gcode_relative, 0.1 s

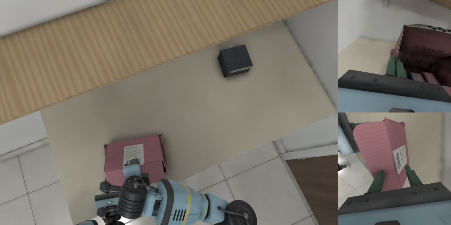R 566 -9 211, 38 0 -93, 93 1 38, 57. L 578 111 100, 100 -2 -7, -2 -100 -1, 2. Base. Camera 538 -111 1069, 24 -5 -97, -19 -98 1

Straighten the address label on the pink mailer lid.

T1 G91 G1 X0.8 Y0.5 Z-4.3 A0.0 B0.2 C0.0 S56.7
T2 G91 G1 X0.0 Y0.0 Z0.0 A0.0 B0.0 C0.0 S0.0
